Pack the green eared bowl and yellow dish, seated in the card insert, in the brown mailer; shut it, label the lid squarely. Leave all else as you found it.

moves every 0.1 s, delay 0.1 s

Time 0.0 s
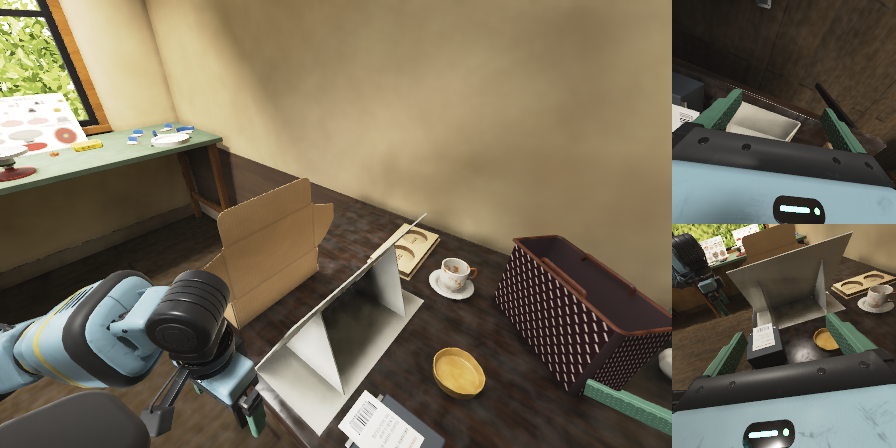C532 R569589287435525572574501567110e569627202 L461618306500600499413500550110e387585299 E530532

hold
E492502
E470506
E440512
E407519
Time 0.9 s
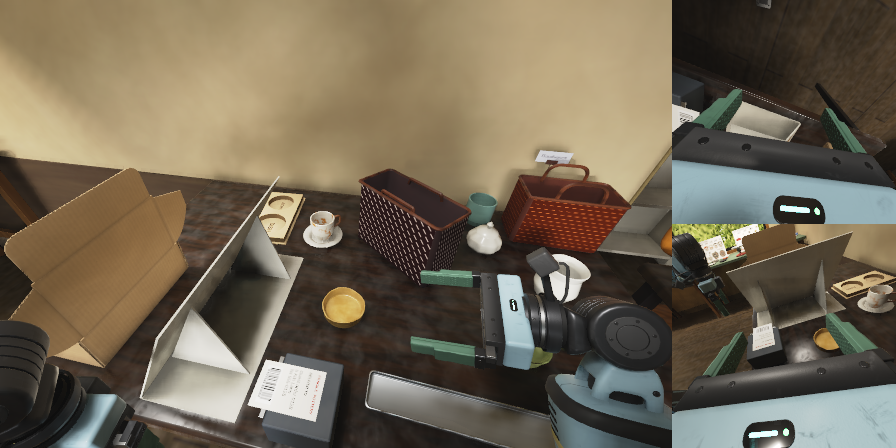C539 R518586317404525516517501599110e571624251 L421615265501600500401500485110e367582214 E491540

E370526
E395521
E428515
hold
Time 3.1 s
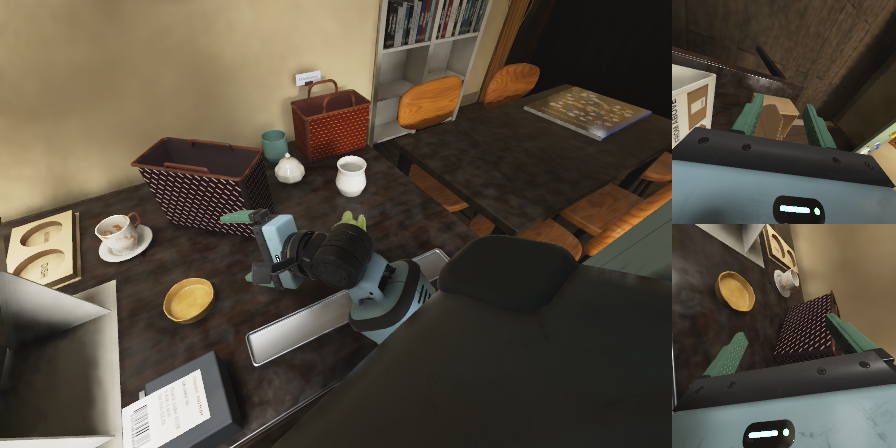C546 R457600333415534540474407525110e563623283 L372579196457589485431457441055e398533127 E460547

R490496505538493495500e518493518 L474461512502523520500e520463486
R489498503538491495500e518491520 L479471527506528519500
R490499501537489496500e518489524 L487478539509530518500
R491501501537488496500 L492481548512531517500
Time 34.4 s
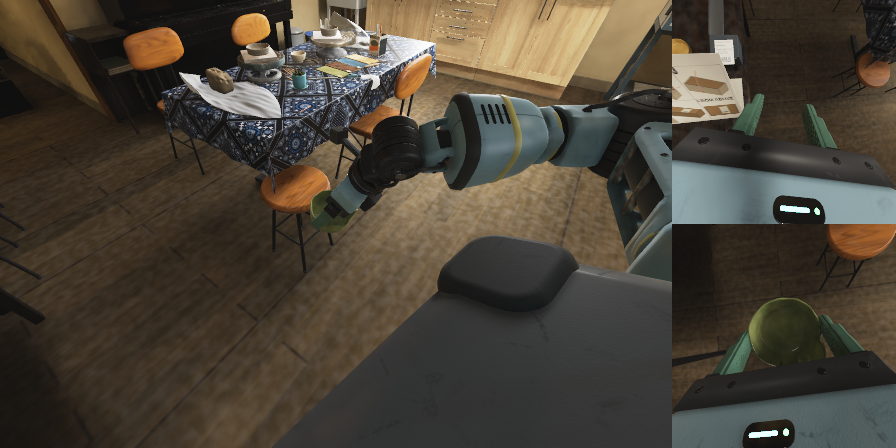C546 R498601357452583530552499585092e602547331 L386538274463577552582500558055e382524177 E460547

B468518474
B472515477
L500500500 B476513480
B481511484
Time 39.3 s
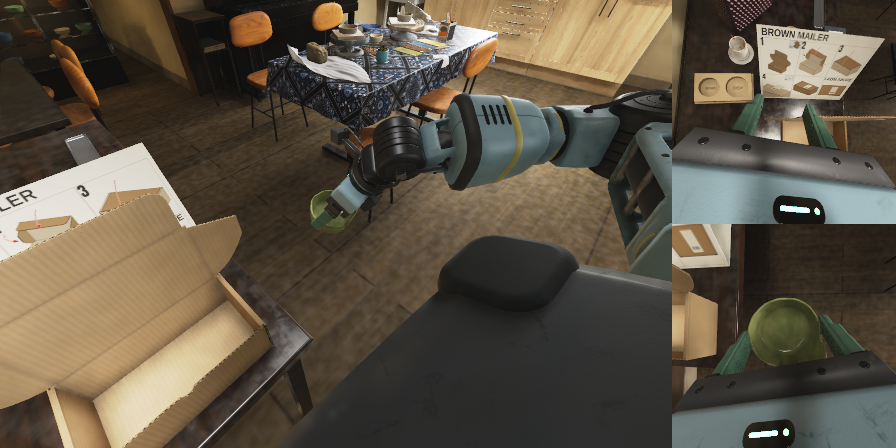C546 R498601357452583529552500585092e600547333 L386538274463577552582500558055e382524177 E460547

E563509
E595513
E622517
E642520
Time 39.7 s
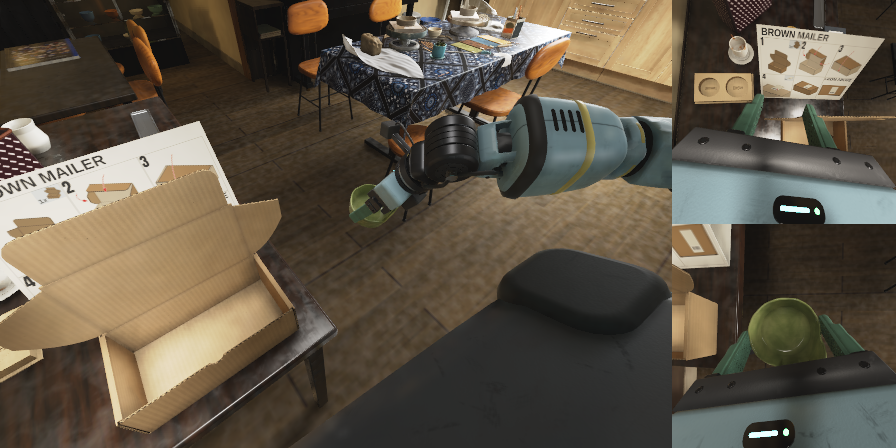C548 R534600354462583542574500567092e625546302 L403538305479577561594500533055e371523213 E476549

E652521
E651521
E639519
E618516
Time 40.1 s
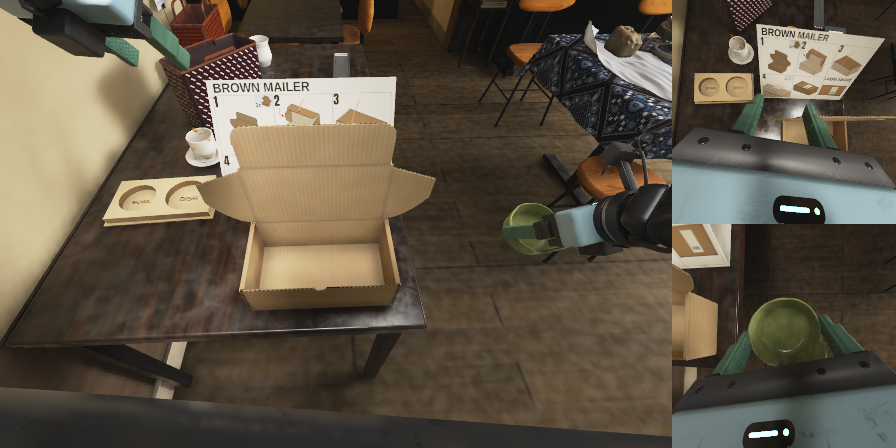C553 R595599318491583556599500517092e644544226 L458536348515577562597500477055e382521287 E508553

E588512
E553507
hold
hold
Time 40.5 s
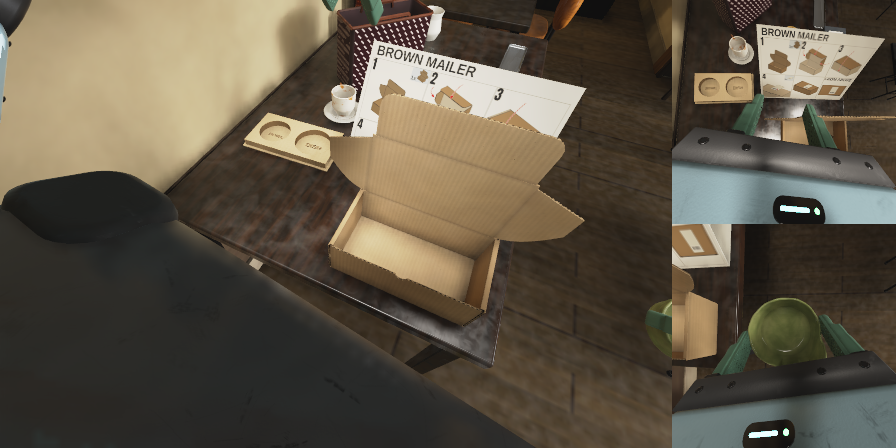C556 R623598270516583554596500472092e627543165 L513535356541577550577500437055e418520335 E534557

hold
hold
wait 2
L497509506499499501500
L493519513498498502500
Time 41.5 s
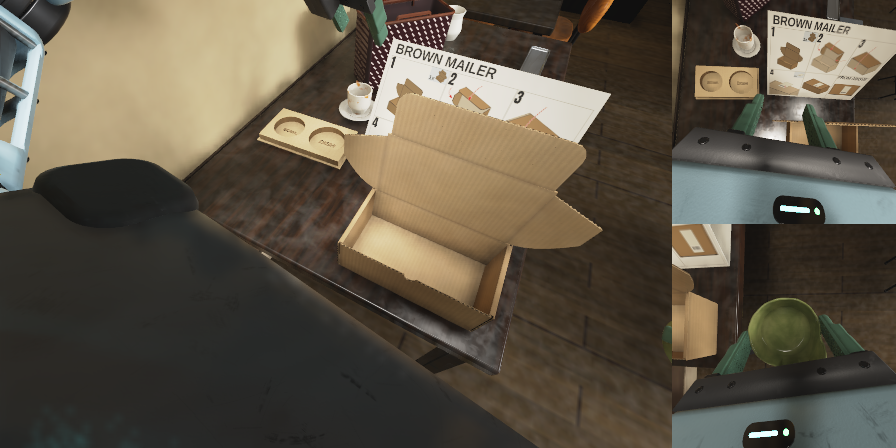C556 R624598268517583554596500470092e626543163 L510550366536581546579499439055e415528336 E535557

L485542527496496503500e492513499
L485543528496496503500e495510499
L485541528496497503500e498511500
L484542528496497503500
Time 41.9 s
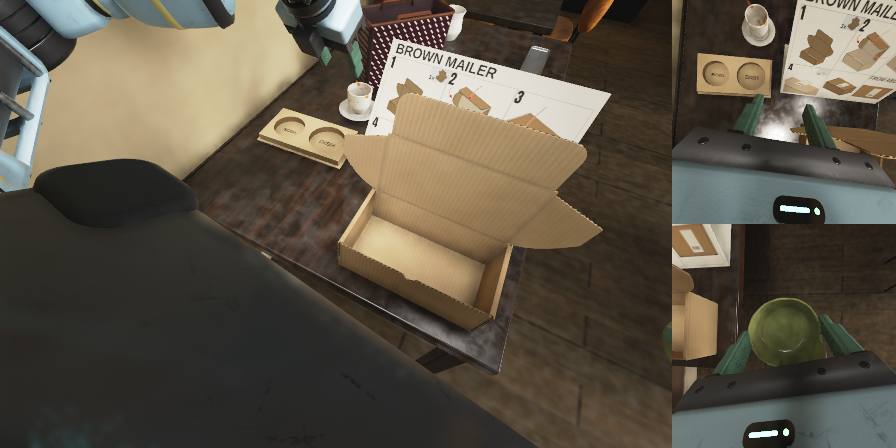C556 R624598268517583554596500470092e626543163 L504568379530585542582499443055e413534336 E535557

L484542528496497503500
L485542528496497503500
L486541527496497503500
L485541527496497503500
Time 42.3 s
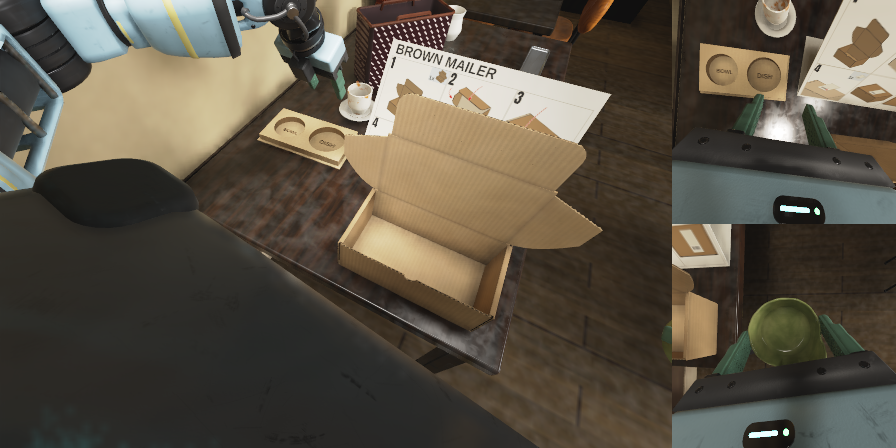C556 R624598268517583554596500470092e626543163 L498584390525589538585499447055e414539336 E535557

L485541527496497502500
L485542528496497502500
L485542528496497503500
L485541528497497503500
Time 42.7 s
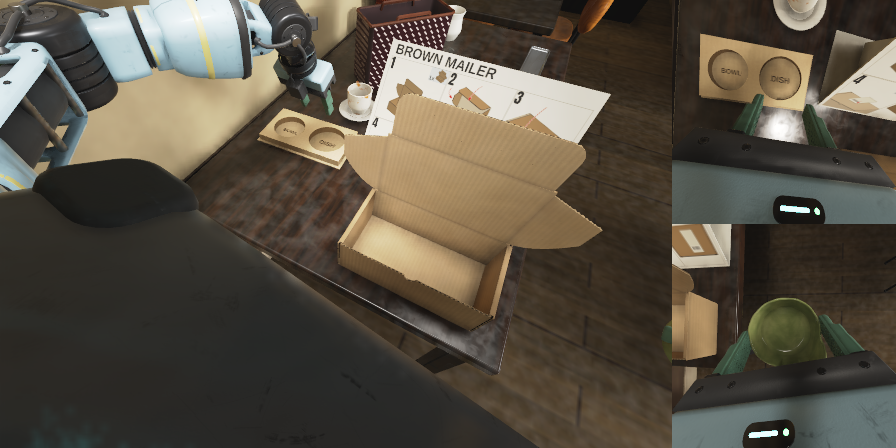C556 R624598268517583554596500470092e626543163 L492602402520592533587499451055e419545338 E535557

L485541527497497502500
L485540526497497502500
L489532522497498502500
L493523516498499502500
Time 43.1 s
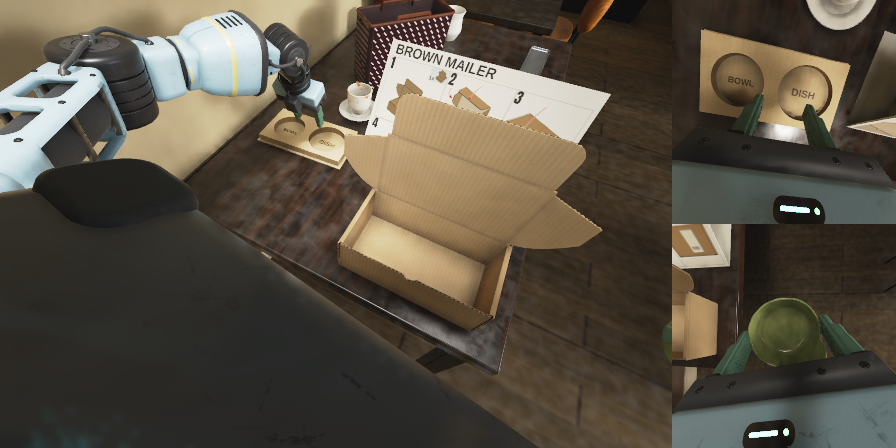C556 R624598268517583554596500470092e626543163 L485622416515595529589500455055e433555339 E535557

L497512508
hold
hold
L500499500500499500500
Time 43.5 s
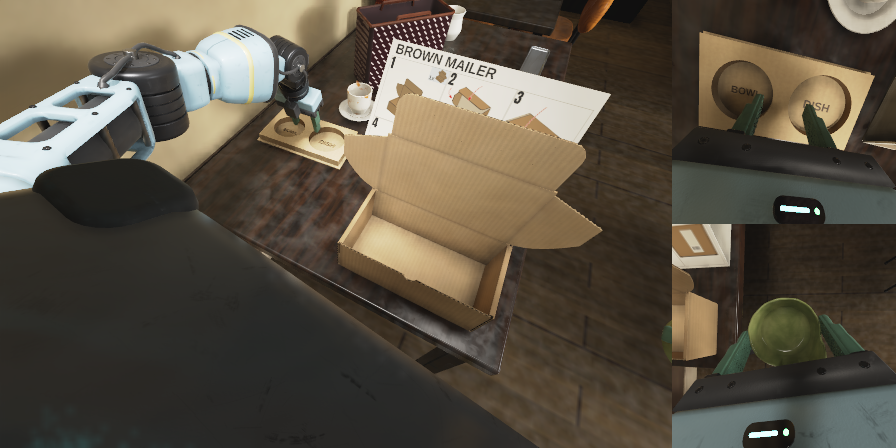C556 R624598268517583554596500470092e626543163 L484627419514595528590500456055e437557339 E535557

hold
L500500500
hold
hold
L499506502
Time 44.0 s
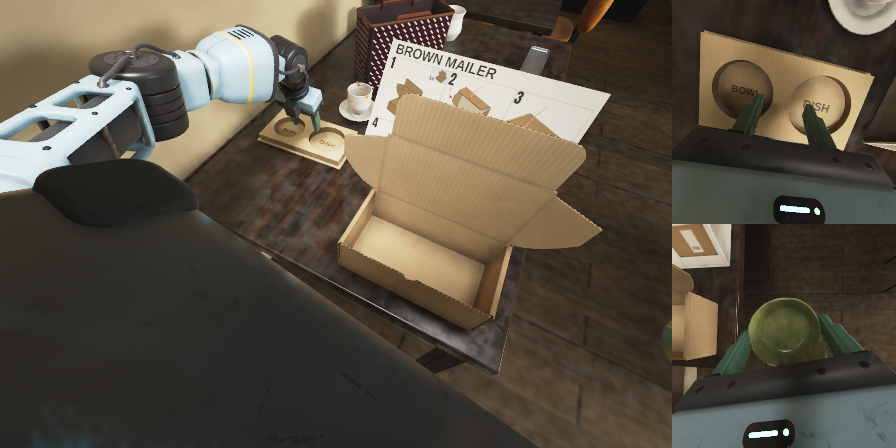C556 R624598268517583554596500470092e626543163 L484627419513595528590500456055e437557339 E535557

L499513504500499500500
L499518504
L500519503
L500517501
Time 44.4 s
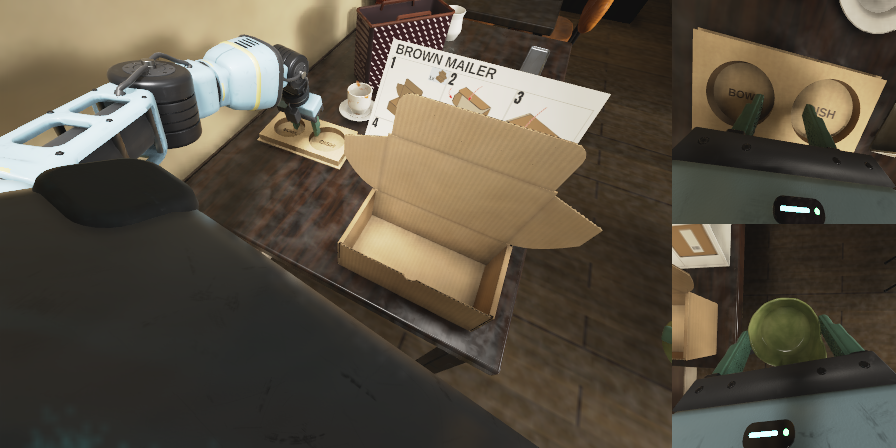C556 R624598268517583554596500470092e626543163 L483634420513595528590500457055e442561338 E535557

L500512500
hold
L500502500
hold
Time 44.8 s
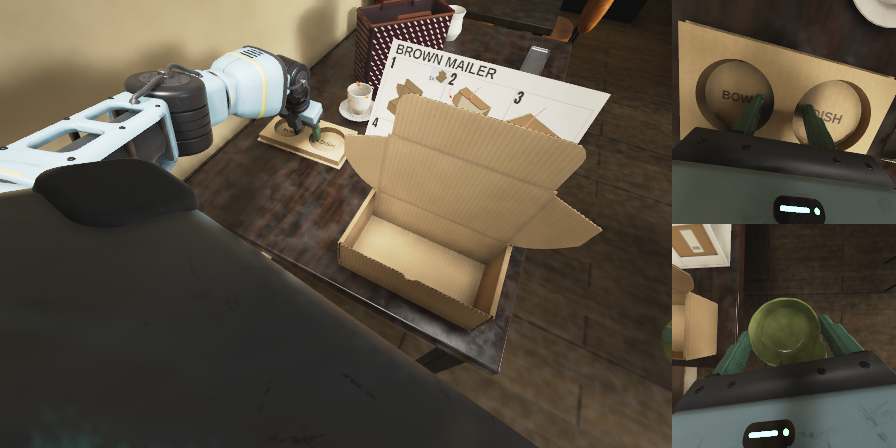C556 R624598268517583554596500470092e626543163 L483636421513595528590500457055e444563338 E535557

hold
hold
L499501500500499500460
L499501500500499500460
L499501500500500500460
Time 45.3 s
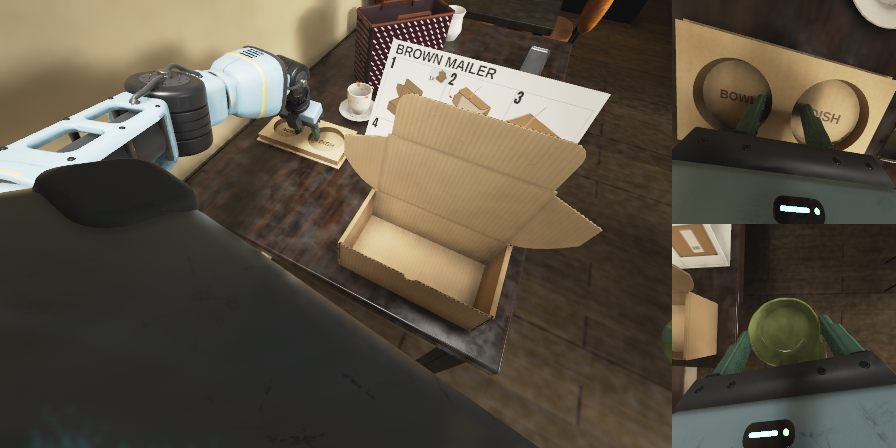C556 R624598268517583554596500470092e626543163 L483636421513595528591500458036e444563338 E535557

L500501500500500501464
hold
hold
L500497500
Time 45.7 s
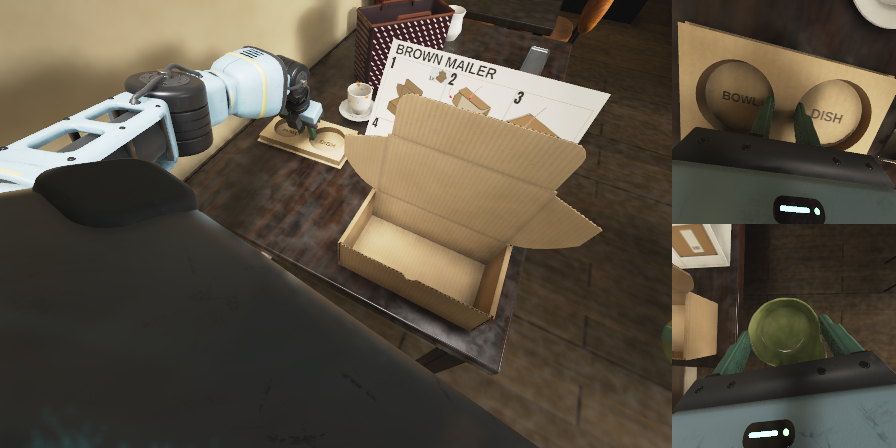C556 R624598268517583554596500470092e626543163 L483636421513595528591500458028e444563338 E535557

L500489500
L499477500
L498465499500501500500
L493462492497504503500
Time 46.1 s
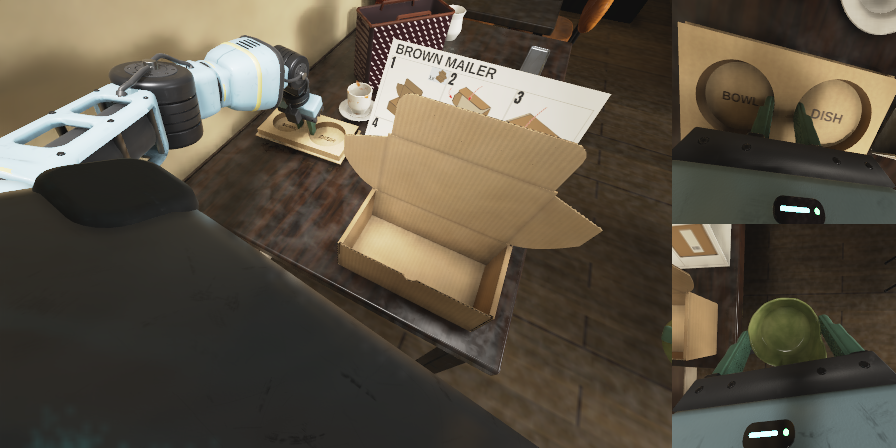C556 R624598268517583554596500470092e626543163 L483630420512595528591501458027e441560339 E535557

L486466481494507507500e475476503
L480472473492509509500e472477501
L477476469491510510500
L477478466490511511500
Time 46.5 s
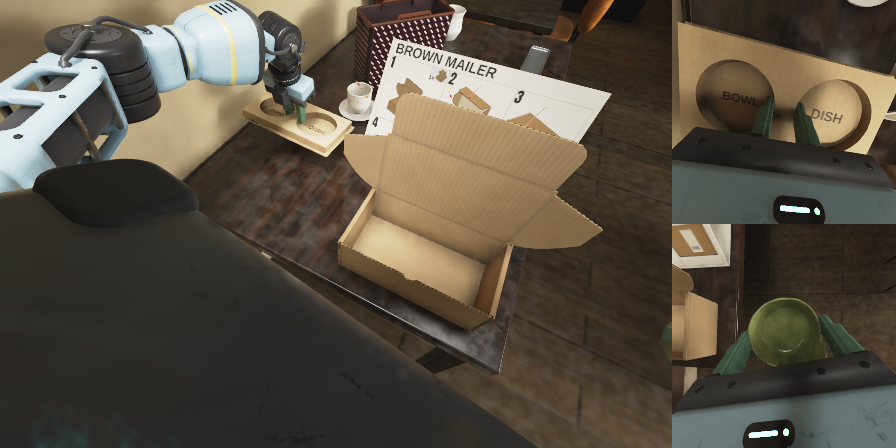C556 R624597268517583554596500470092e626543163 L475614410503598517584507446027e426548339 E535557

L479479464490512511500
L481479461490511511500
L483477456490511511500
L487478453491510510500
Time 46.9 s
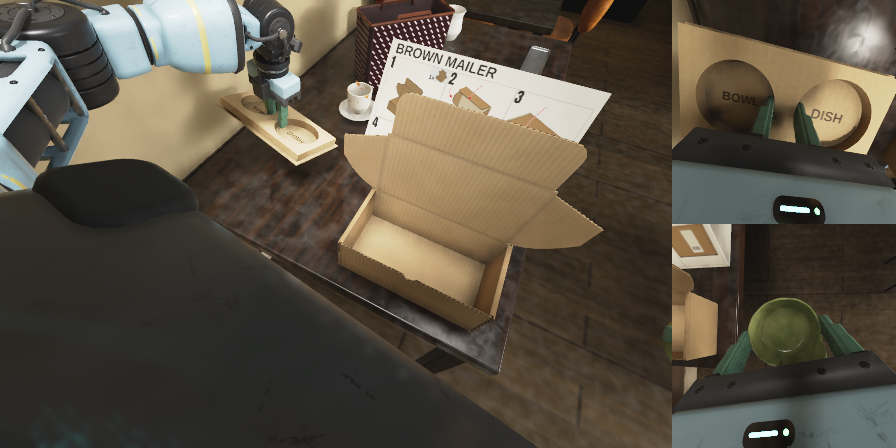C556 R624597268517583554596500470092e626543163 L468607395491599506573511433027e419544338 E535557

L492480451492509509500
L498482450493508507500
L504485449494506506500
L510488450496504504500e495493498
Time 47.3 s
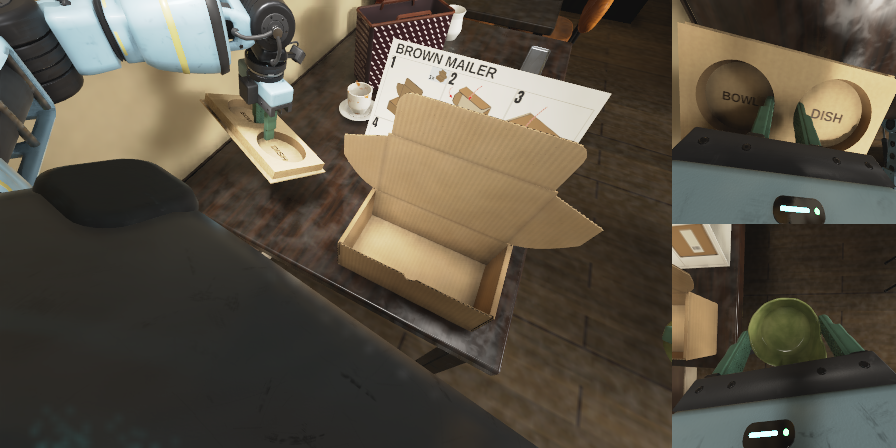C556 R624597268517583554596500470092e626543163 L465598371478598498561512422027e409540335 E535557

L516490451
L522493452499500499500
L526497454500499498500
L530499455501498496500
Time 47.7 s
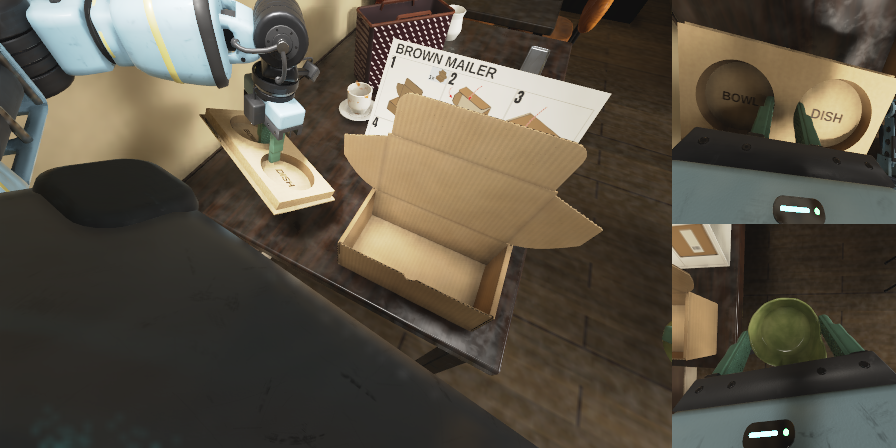C556 R624597268517583554596500470092e626543163 L474595350477597497561512421027e410539335 E535557

L533501458502497495500
L535502460503495494500e521500507
L537504462504494493500e525499508
L539506463505494492500e531502508
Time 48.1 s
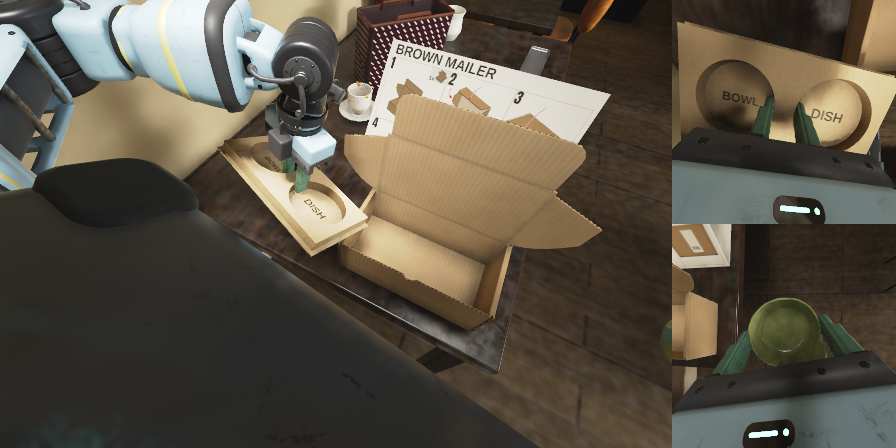C556 R624598268517583554596500470092e626543163 L489597333485599501567510426027e419539338 E535557

L540507465506494492500e535505508
L542506467506493491500e538504507
L541508468506492490500e542506504
L542508469507492490500e543508503
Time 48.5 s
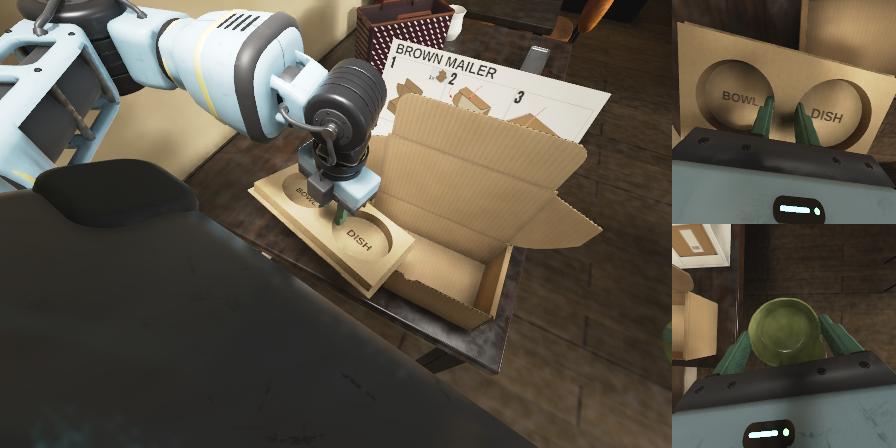C556 R624597268517583554596500470092e626543163 L504599319495600508574509433027e431540341 E535557

L543508470507492490500e548508500
L545509472507491489500e551509496
L545509473508491489500e551510493
L539509476507492490500e545510491
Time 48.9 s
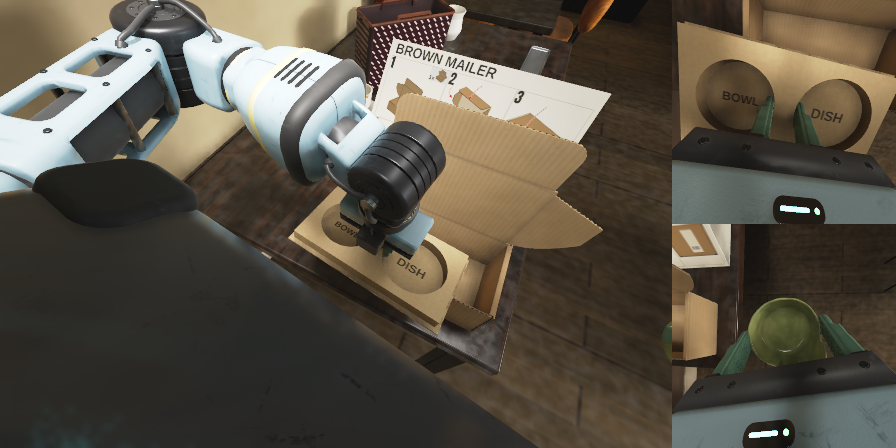C556 R624598268517583554596500470092e626543163 L525604305509597521584503446027e458545340 E535557

L530507481505494492500e536508490
L519503489503496495500
L507501496
L501501500
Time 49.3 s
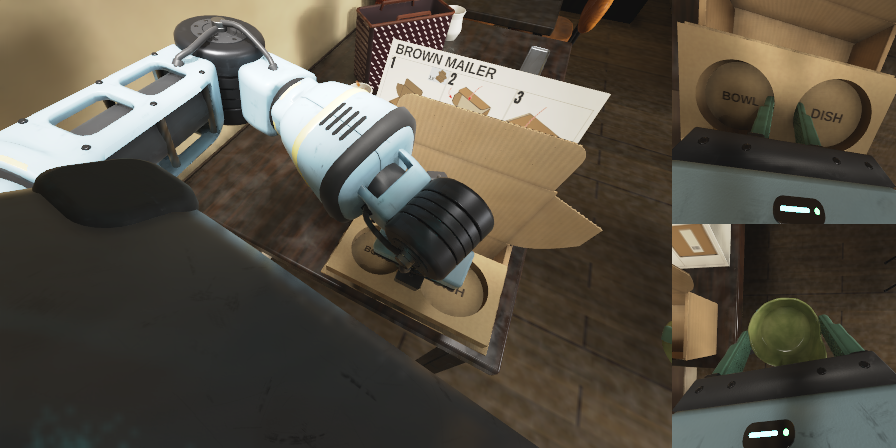C556 R624598268517583554596500470092e626543163 L534606300515595527588500452027e468547337 E535557

hold
hold
hold
L504500508
L509501517499500500500
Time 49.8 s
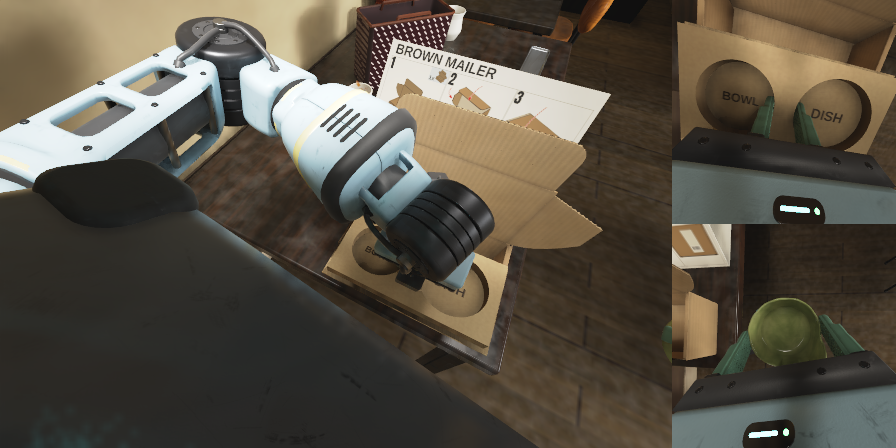C556 R624598268517583554596500470092e626543163 L535606301515595527587500451027e468548337 E535557

L516502527498500499500
L519504533498501498500
L518507532498501499500
L515510526498501499500
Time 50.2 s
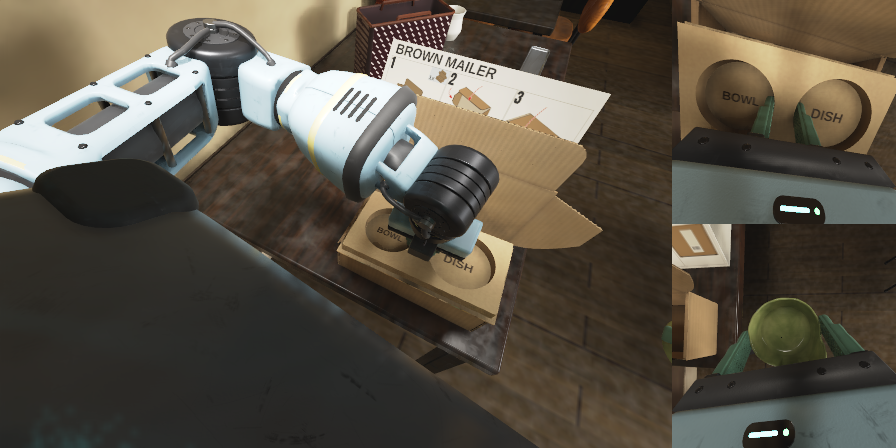C556 R624598268517583554596500470092e626543163 L541607312517596524587497451027e465548338 E535557

L509512515
L502514505
L498513500e499503500
L498512500
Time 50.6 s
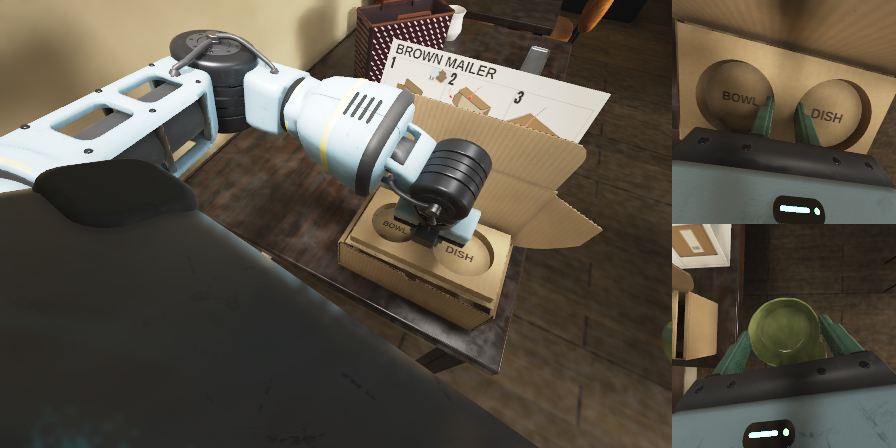C556 R624598268517583554596500470092e626543163 L544613318517596522587496450027e465551337 E535557

L499512501
L498516500501500502500
L499521499502500503500
L500527498502500504500
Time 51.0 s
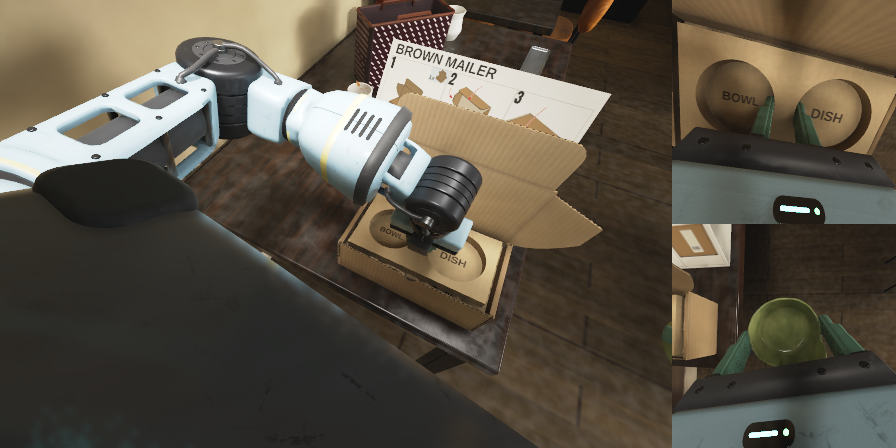C556 R624598268517583554596500470092e626543163 L544620318515596524587498451027e466554336 E535557

L500532499
L500533499
L499527499
L499519499
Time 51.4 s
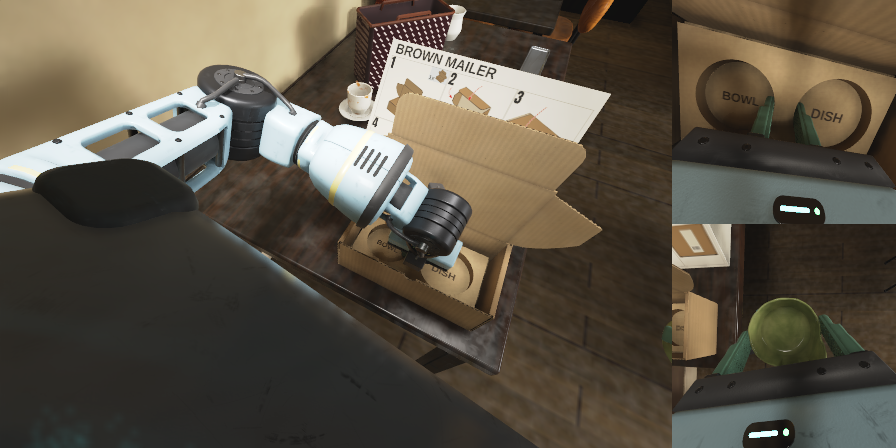C556 R624598268517583554596500470092e626543163 L544634318513596525587501451027e468562334 E535557

L500512500
L500507500e502501499
hold
L499503500
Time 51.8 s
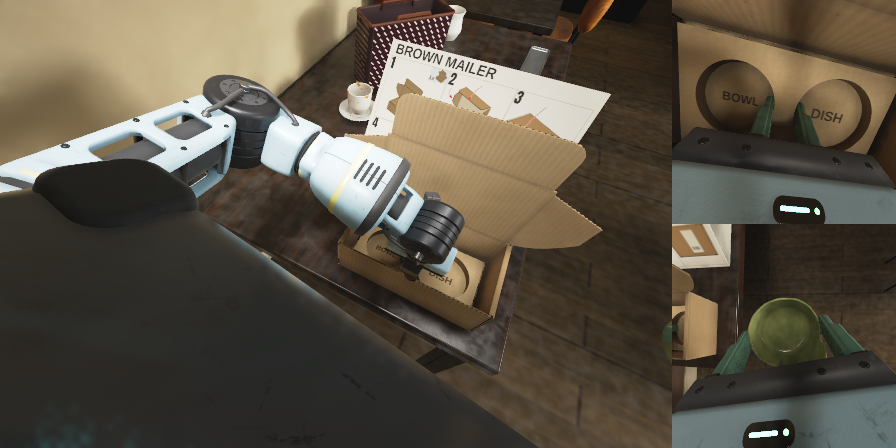C556 R624597268517583554596500470092e626543163 L544637318514596525587500451027e468563334 E535557

hold
hold
L499503500500500501523
hold
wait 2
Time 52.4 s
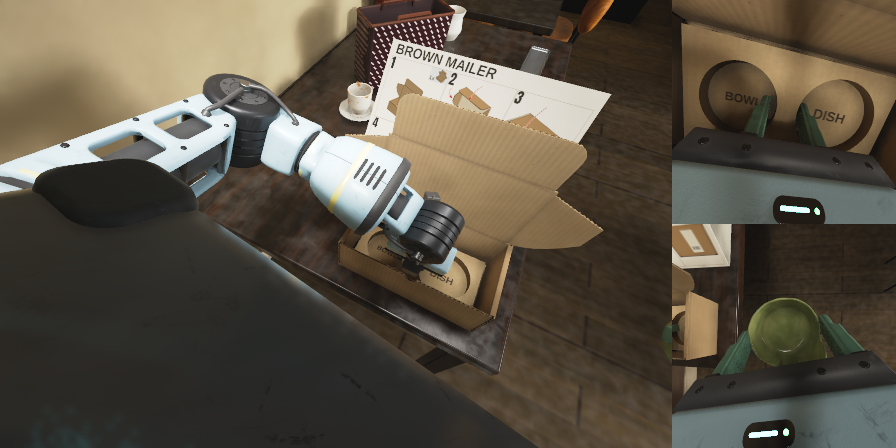C556 R624598268517583554596500470092e626543163 L544637318513596525587501451050e468563334 E535557

hold
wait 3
R495499503 L500497499
R486499508499500500500 L500486499
R475498514498499500500 L501470501
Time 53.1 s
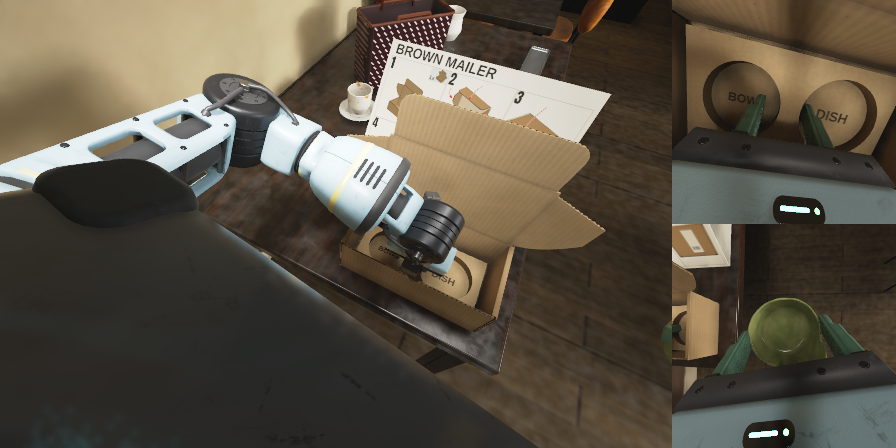C556 R622597269517583554596500470092e626544166 L544636318513596525587501450050e468562334 E535557

R464498519497499501500 L501456501
R457498522497499501500 L500449501e498471507
R455498524497498501500 L498447502500500500500e496468507
R456498524497498501500e501500549 L493448503501500499490e490470507
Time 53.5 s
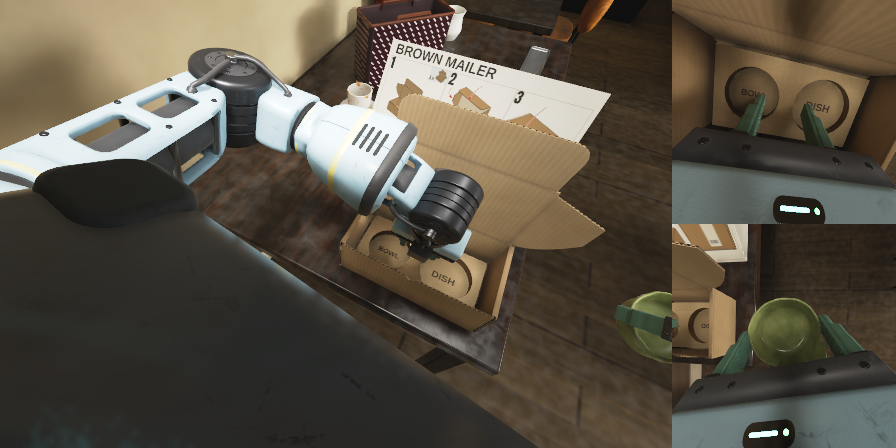C556 R609597276515585551596500472092e628545177 L544619318513596525587501450050e467554336 E535557

R456498524497498501500e498500551 L484451505503499498500e481473508
R455499523497498501500e495501552 L477454507504499498500e475475507
R455500523497498501500e491503552 L472455508505499497500e470476506
R456500524497498500500e487501553 L472456511505500497500e467476505
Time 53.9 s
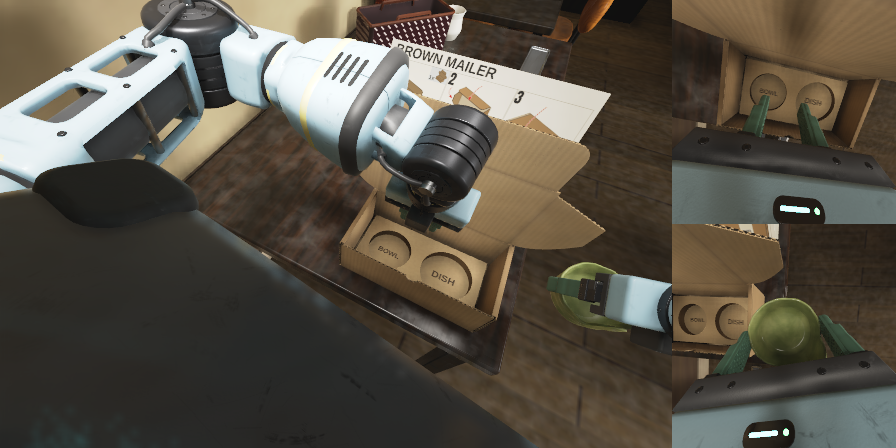C556 R587596288512588546597500475092e626546205 L536595320516594529587500451040e456539340 E535557

R456501524496498501500e483501553 L473457515505501497500e464477502
R456501523496498501500e479501550 L477457520505502497500e465479502
R455501523497498501500e476501548 L480457525506503497500e464481499
R456502523497498501500e473501546 L483459529506504497500e465484497
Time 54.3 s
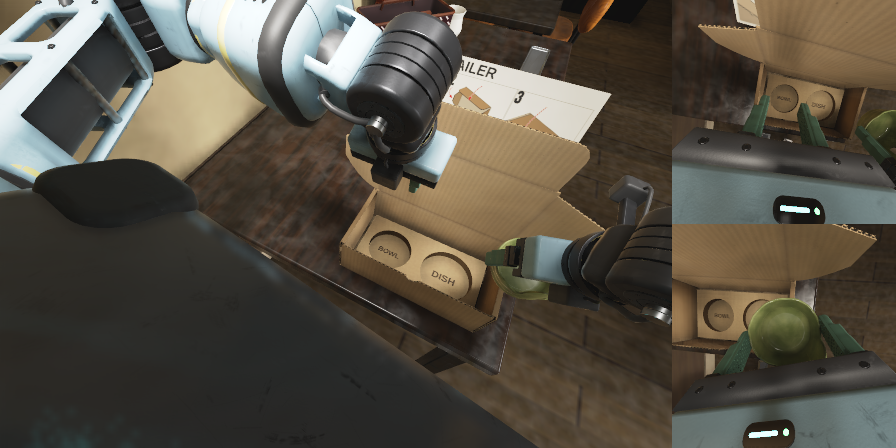C556 R567597298510591541598500478092e618546227 L525576327522590536586500449040e441530341 E535557

R456503524497498501500 L486460532505505497500e467487496
R456504524497498501500 L489460534505506497500e470489495
R456506523497498500500 L489460535505506497500
R457507522496498501500 L489461534505506496500
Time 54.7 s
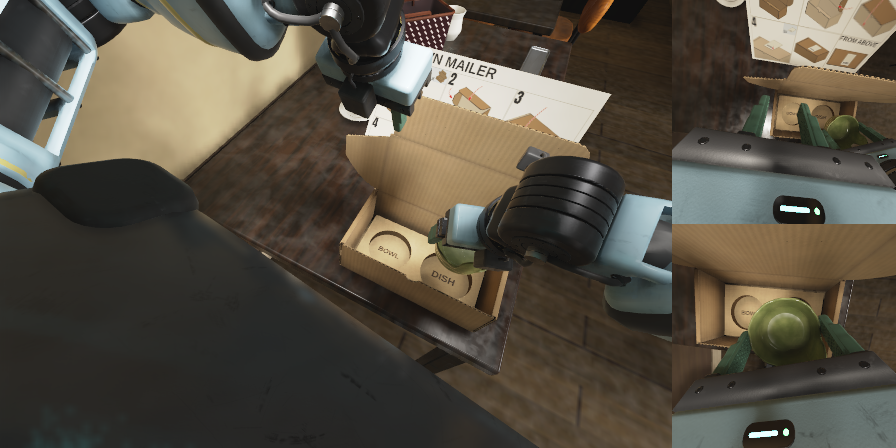C556 R548599309507593537598500481092e603548245 L519558341530586542581500442040e427525339 E535557

R456508523496497501500 L489461534505505496500
R461508520497497501500 L490465531505505497500
R471507515498498500500 L492473524504504498500
R483504509 L495482514503502498500
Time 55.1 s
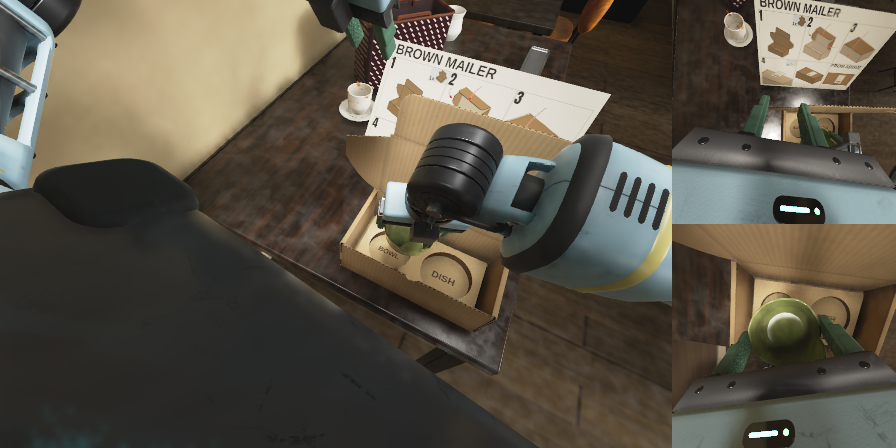C556 R532602317505595532599500484092e591550254 L515543353537582544577500436040e421523337 E535557

R493502504 L499492506
R499500501500500501500 L500499501500500500500
hold
hold
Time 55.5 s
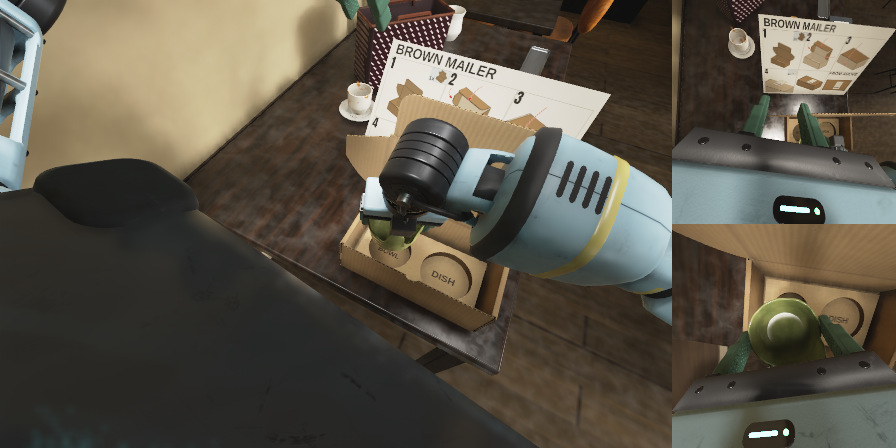C556 R527604319505595531599500484092e587550257 L513539357540580545575500434040e419523336 E535557

L500500500
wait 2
R502504505
R504510509500501500500
R505520511
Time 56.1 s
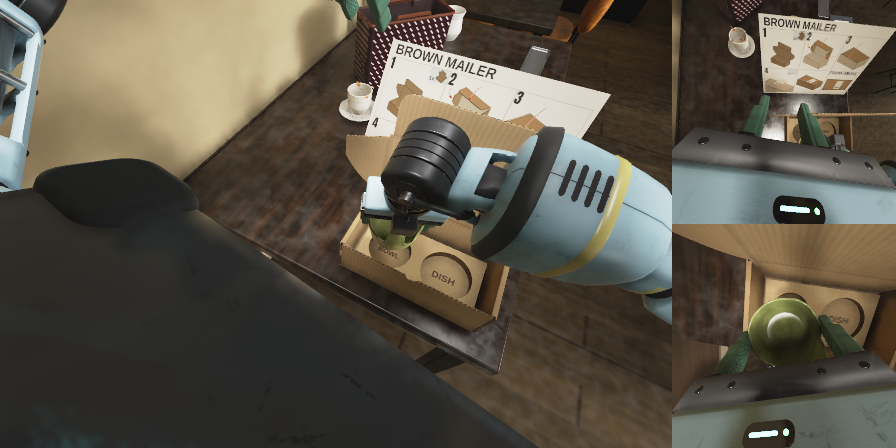C556 R528605321505595531599500484092e586552257 L513539357539580545576500434040e419523336 E535557

R505528510
R504535506
R502536502
R500534500
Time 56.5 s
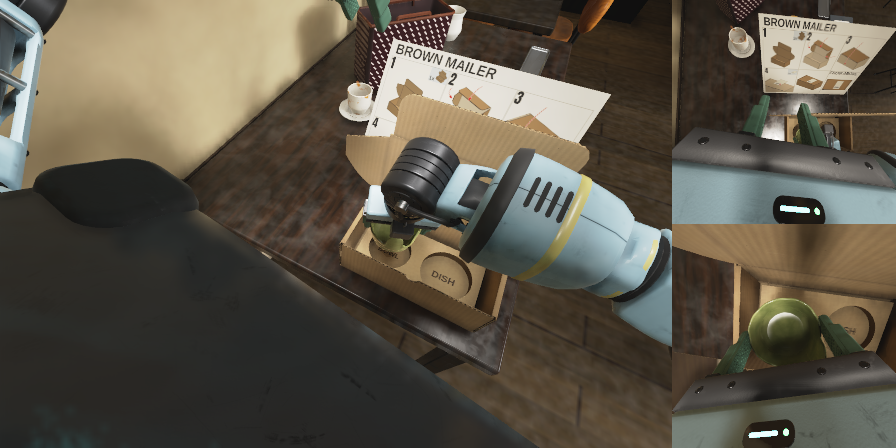C556 R530616324505595531599500483092e584557257 L513539357539580545576500434040e419523336 E535557

R499528499
R500521499
R500514500
R500512500
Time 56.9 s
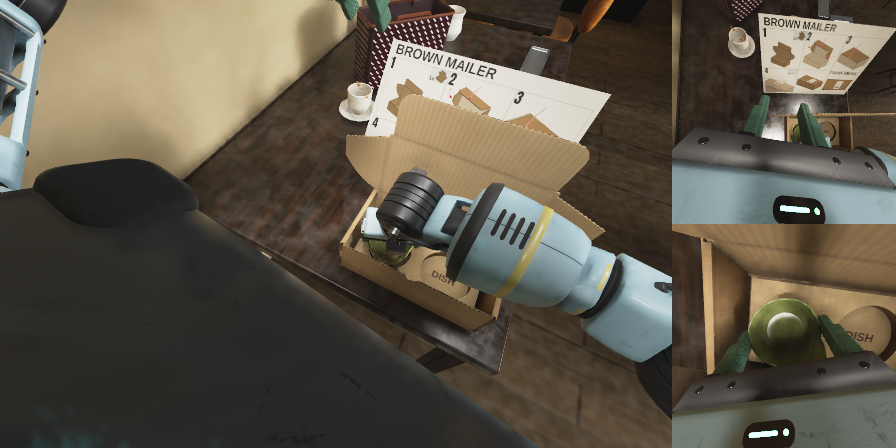C556 R530629324505595531599500483092e583564256 L513539357539580545576500434040e419523336 E535557

R500510500
R500508500
R499505500
R499503499
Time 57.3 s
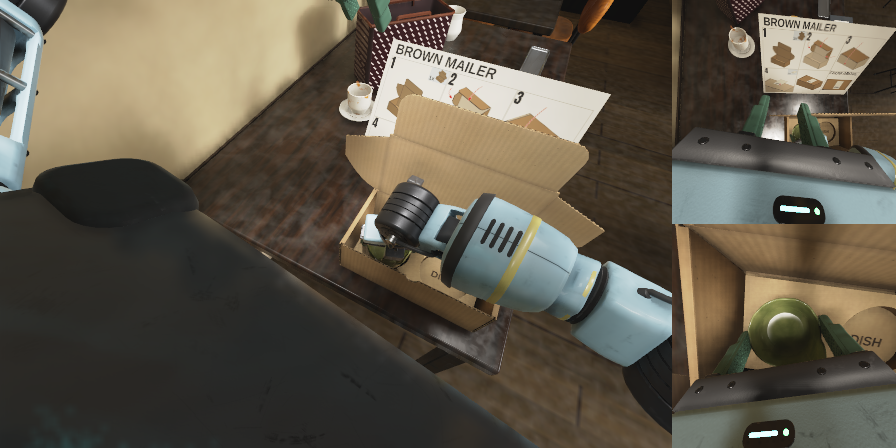C556 R530634325505595531599500483092e581566256 L513539357539580545575500434040e419523336 E535557

hold
hold
R499503499499500499512
Re499497502
R499503499500500500500
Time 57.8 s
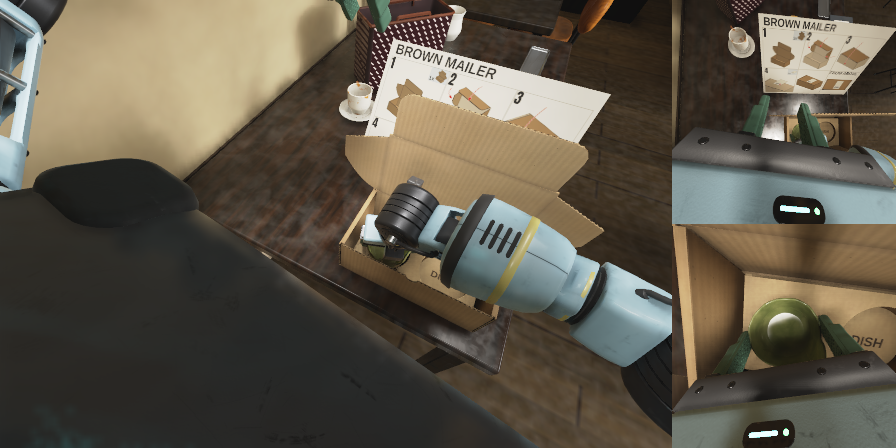C556 R530634325505595531599500483097e581566256 L513539357539580545576500434040e419523336 E535557

hold
R500497499
R499486500
R500469501
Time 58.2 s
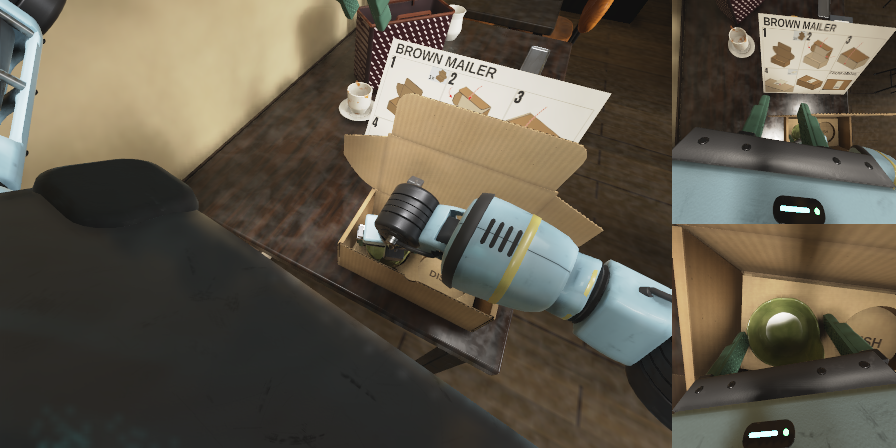C556 R530632324505595531599501483104e582564256 L513538357539580545575500434040e419523336 E535557

R500455500
R501448500
R501447500
R508454494501501499500
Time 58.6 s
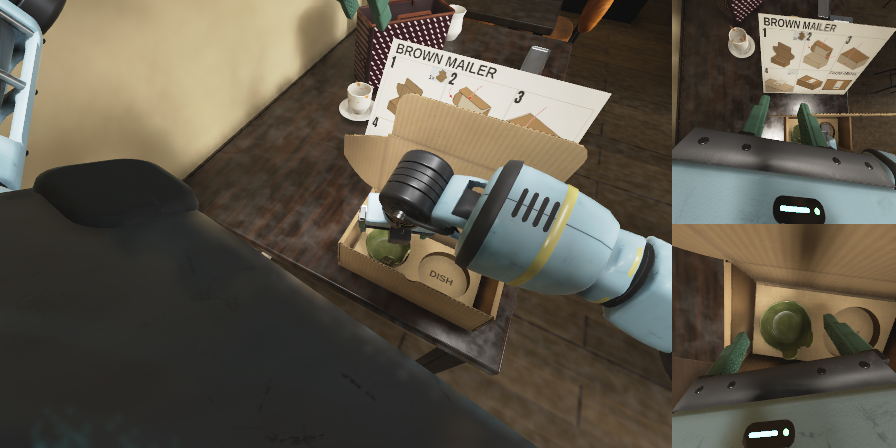C556 R530612324505595531599500483104e585553258 L513538357540580545575500434040e419523336 E535557

R521467483503502498500
R534481474505503498500
R540493470506504498500e541493470
R543499469506504498506 Le499497499
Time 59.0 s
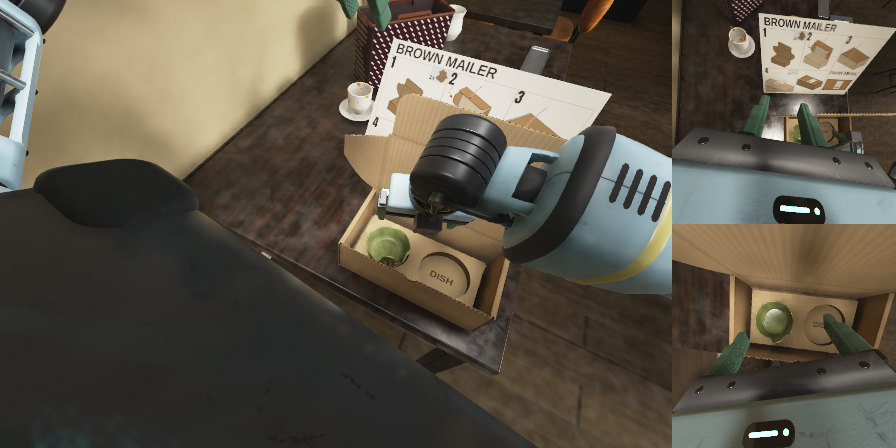C556 R540600316509593536598499480104e599548249 L513538357540580545575500434040e419523336 E535557

R544500470506504498500
R545501472506504499500
R547501473506505499500
R548501474505505499500
